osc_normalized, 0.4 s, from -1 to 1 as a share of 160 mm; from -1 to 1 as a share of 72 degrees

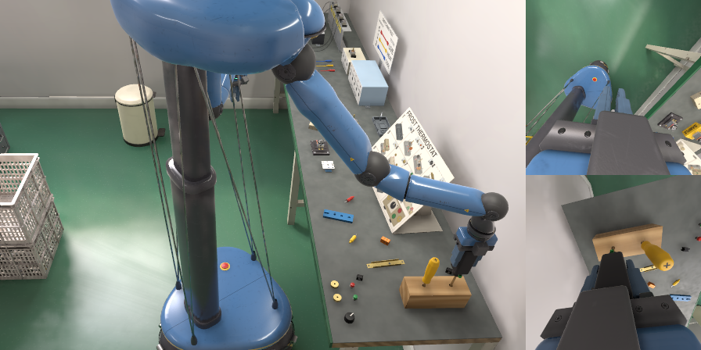R 390 -694 193, 0 0 -100, -84 55 0, 46. L 309 407 185, 0 0 -100, 96 -27 0, 13. Base. Camera -608 -1015 1246, 46 59 -66, 81 -58 4

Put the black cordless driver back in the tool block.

[-0.002, 0.007, -0.178, 0.000, 0.000, 0.000, 0.23, 0.000, 0.000, 0.000, 0.000, 0.000, 0.000, 0.71, 0.000, 0.000, 0.000]
